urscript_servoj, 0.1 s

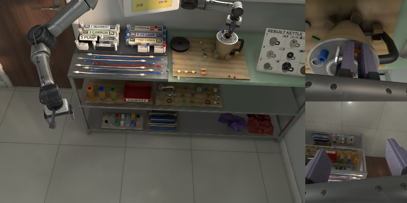R joints 33 62 -36 82 67 -87 8, 490 -538 363, 0 0 -100, 0 -100 0, 94. L joints -38 9 71 89 39 -84 79, -89 635 192, 0 1 -100, 52 85 1, 11. Torso joints 693. Base. Camera 1278 -336 1456, -57 17 -80, 26 97 2
servoj([0.5772, 1.0871, -0.6277, 1.4271, 1.1730, -1.5204, 0.1441]) # right
rq_move(0) # right
servoj([-0.6699, 0.1551, 1.2416, 1.5619, 0.6748, -1.4676, 1.3720]) # left
rq_move(226) # left
set_torso([0.693])
set_base([0.000, 0.000, 0.0000])

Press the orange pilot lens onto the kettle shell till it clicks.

servoj([0.5804, 1.0885, -0.6270, 1.4263, 1.1736, -1.5235, 0.1424]) # right
servoj([-0.6633, 0.1523, 1.2344, 1.5495, 0.6705, -1.4586, 1.3710]) # left
rq_move(236) # left
set_base([0.000, 0.000, 0.0002])
